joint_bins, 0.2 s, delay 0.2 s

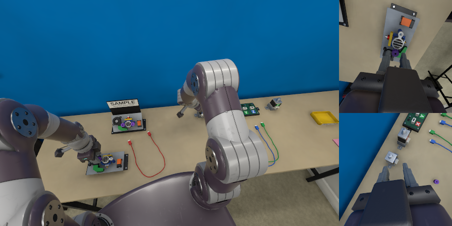R joints 9 3 50 97 -78 34 126, 429 -374 158, 22 -59 -78, -92 -39 4, 41. L joints 0 10 36 110 0 24 -100, 367 191 110, 0 0 -100, -99 16 0, 29. Torso joints 781. Base. Camera 12 -28 770, 57 -22 -79, -37 -93 0

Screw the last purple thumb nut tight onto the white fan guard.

128 128 128 128 128 128 128 111 128 127 128 129 128 128 128 80 128 128 128 128
